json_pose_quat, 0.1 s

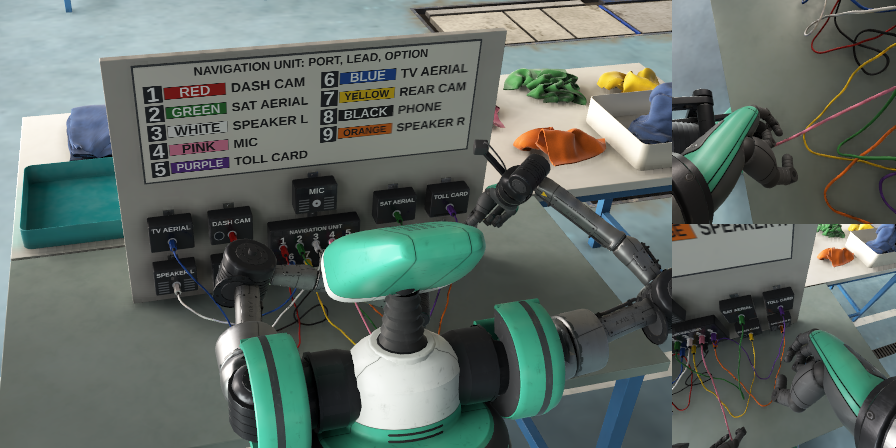R 462 -279 294, 11 53 -84, 79 -56 -25, 12, tips 17 28 106, 18 66 108, 6 43 75, -10 40 66, -21 39 59. L 369 -100 37, 37 -40 -84, 11 -88 47, 19, tips 17 -23 107, 17 -71 108, 6 -44 74, -10 -40 66, -21 -39 59. Base. Camera -833 367 1272, 79 -23 -57, -25 -97 3
{"right": {"position": [0.462, -0.279, 0.294], "rotation": [0.227, -0.866, -0.412, -0.172], "gripper": 0.012, "thumb": [0.017, 0.028, 0.106], "index": [0.018, 0.066, 0.108], "middle": [0.006, 0.043, 0.075], "ring": [-0.010, 0.040, 0.066], "little": [-0.021, 0.039, 0.059]}, "left": {"position": [0.369, -0.100, 0.037], "rotation": [0.227, 0.954, 0.099, 0.168], "gripper": 0.019, "thumb": [0.017, -0.023, 0.107], "index": [0.017, -0.071, 0.108], "middle": [0.006, -0.044, 0.074], "ring": [-0.010, -0.040, 0.066], "little": [-0.021, -0.039, 0.059]}, "base": [0.000, 0.000, 0.000]}

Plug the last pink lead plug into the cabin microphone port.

{"right": {"thumb": [0.017, 0.027, 0.106]}, "left": {"gripper": 0.013, "thumb": [0.018, -0.027, 0.107], "index": [0.018, -0.066, 0.108], "little": [-0.021, -0.039, 0.060]}}
